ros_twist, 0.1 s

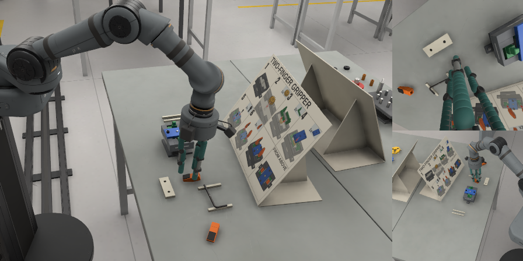R 600 -186 38, -9 -1 -100, -52 86 3, 37. Base. Camera 571 -1046 777, 4 82 -57, 100 -1 6

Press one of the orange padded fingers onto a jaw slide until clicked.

twist: {linear: {x: -0.042, y: 0.001, z: 0.020}, angular: {x: 0.00, y: -0.26, z: 0.05}}
gripper: {position: 0.037}
cmd_vel: {linear: {x: 0.000, y: 0.000}, angular: {z: 0.00}}
